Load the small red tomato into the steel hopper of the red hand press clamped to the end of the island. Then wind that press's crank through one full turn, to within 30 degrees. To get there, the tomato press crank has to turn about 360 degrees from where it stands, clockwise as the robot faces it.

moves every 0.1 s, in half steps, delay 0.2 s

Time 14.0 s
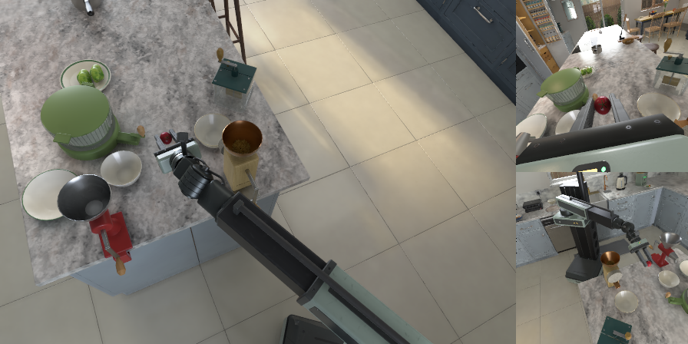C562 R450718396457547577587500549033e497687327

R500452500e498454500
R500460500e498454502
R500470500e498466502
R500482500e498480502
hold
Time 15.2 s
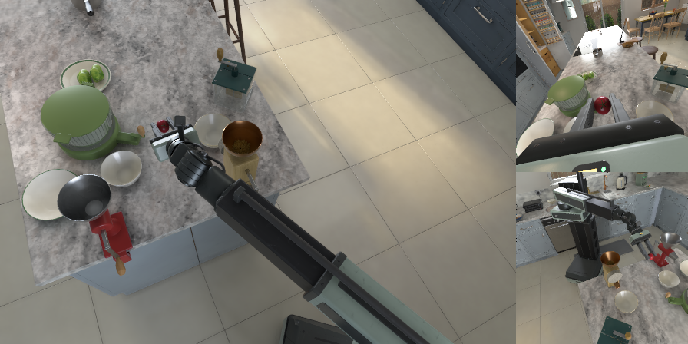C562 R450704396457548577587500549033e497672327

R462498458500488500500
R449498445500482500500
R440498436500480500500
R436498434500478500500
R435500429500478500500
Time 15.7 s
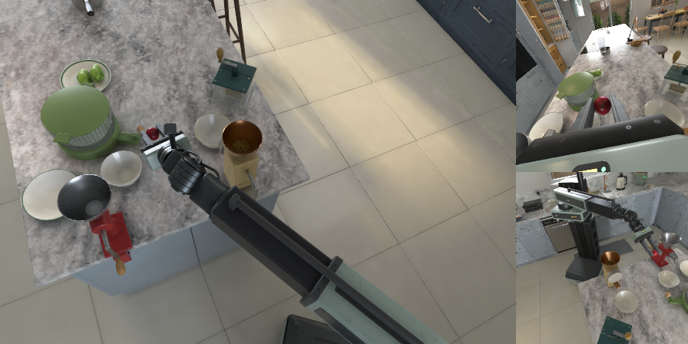C562 R442704387451548573583500556033e494672322

R437500430500478500500
R435500429500476502500
R435500429498476500500
R435502429498478500500
R437506430498478498500
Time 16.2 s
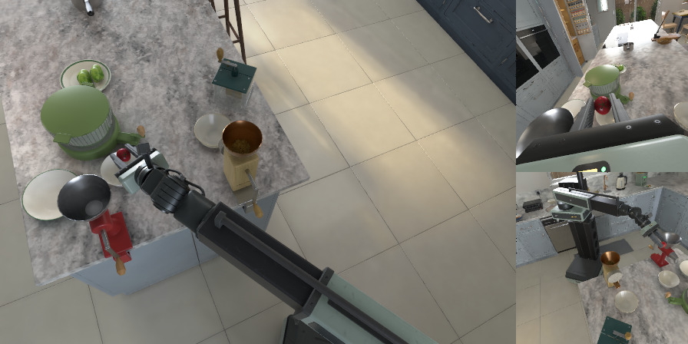C562 R425704369438547562571500571033e487672313

R437510430496478496500
R440518432495478493500
R451530441491482487500
R466540457488486483500
R482544474488492481500
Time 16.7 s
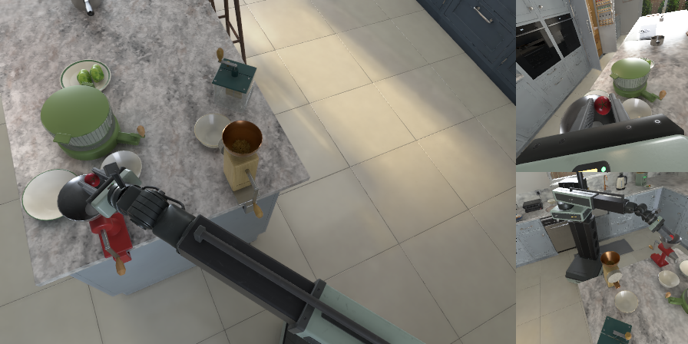C562 R408706351429551548555500583033e478672305

R495542487488496481500
R501536494490498483500
R502528498491500485500
R502520500495500489500
R502512500497500494500
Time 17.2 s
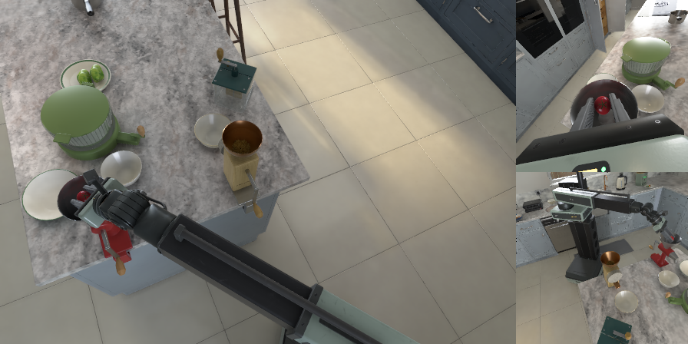C562 R404716344435566537549500587033e469672306

hold
hold
hold
R500500500500500500510
hold
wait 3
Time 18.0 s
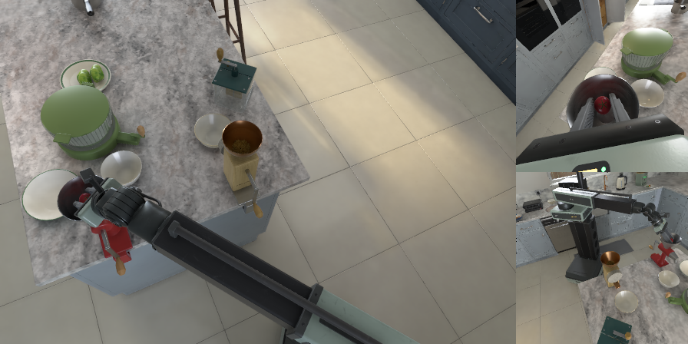C562 R404719344438570535549500587033e467672308

hold
R498496502502500502500
R491486505503500506500
R483470506509500515500
R475450508518496522500
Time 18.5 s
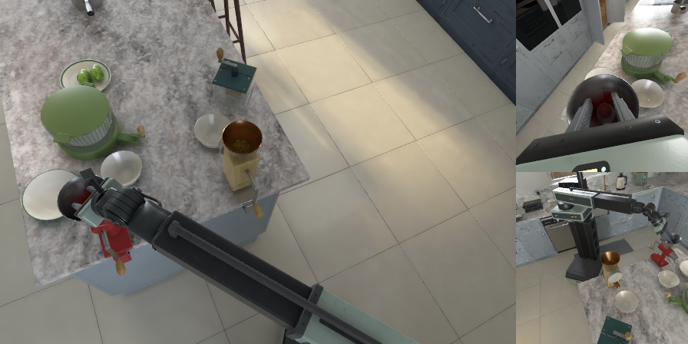C562 R404719344438570535549500587043e467672308

R474436496530490523500
R481436468545480512500
R488448441557472497500
R493466425564466482500
R496482421563466472500
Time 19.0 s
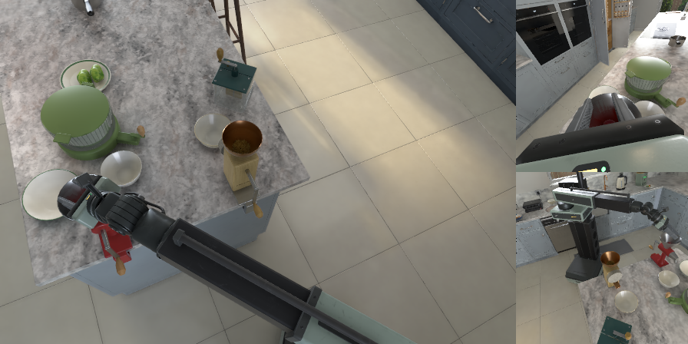C562 R398707343426552543543488589043e470672302

R497492423563468468500
R499496426562468464500
R501500430562468462500
R502502434560470460500
R506502436560472460500
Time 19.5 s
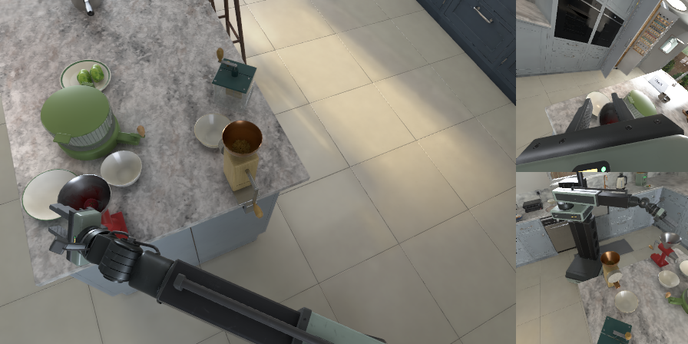C562 R397702323424545547507433574043e471672281

R510502439560472458500
R514500443560474458500
R517498449561476456500
R521498454561478454500
R526496458561480452500
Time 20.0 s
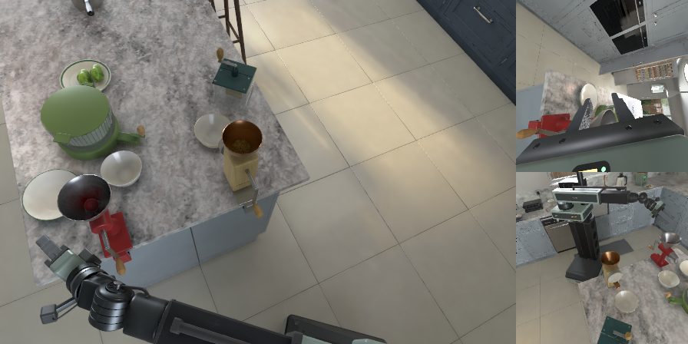C562 R399702307429546553462411525043e471672264

R533494467559482449500
R545490474557488449500
R556488485555494447500
R565488496549500449500
R568490507538506456500
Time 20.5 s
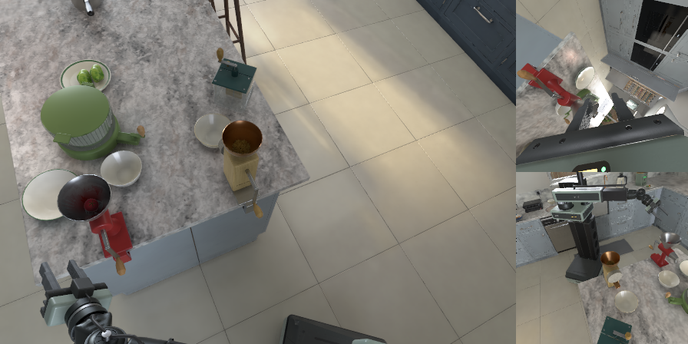C562 R407701297439543566426439472043e473672247

R565492514527510466500
R551496515516510477500
R535498511507508487500
R518500506503504494500
R506500503500502498500
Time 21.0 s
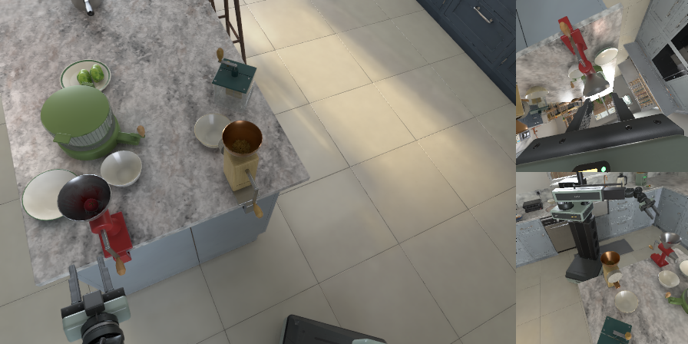C562 R423699298457540581410480462043e477672240

hold
R498500500
hold
hold
R500504500
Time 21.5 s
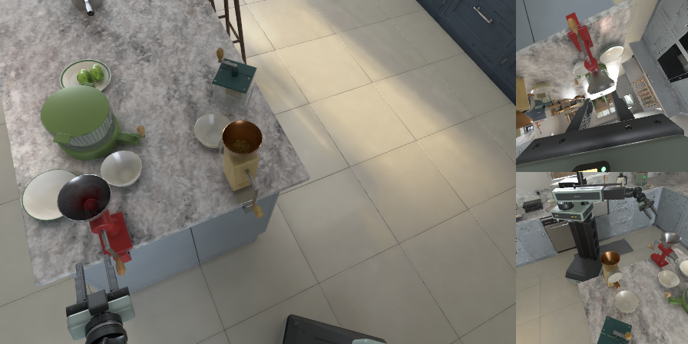C562 R426699299459540582409483463043e478672240

R500510500e500512500
R500520500e500522500
R500530500e500532500
R500538500e500538500
R500546500e498542502
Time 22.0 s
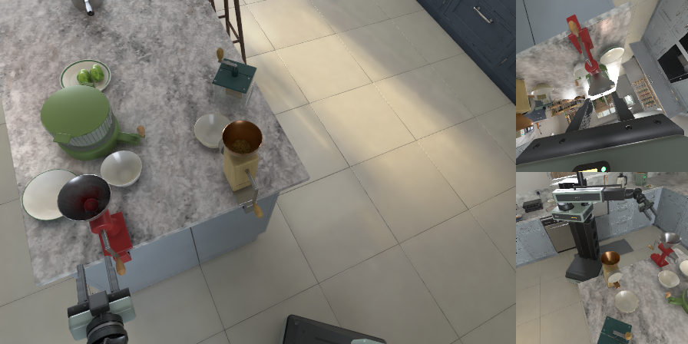C562 R425702298459540582409483463043e478674240

R500554500e498546502
R500556502e498546502
R500554502e498546502
R500552500e500546500
R500550498e500546500
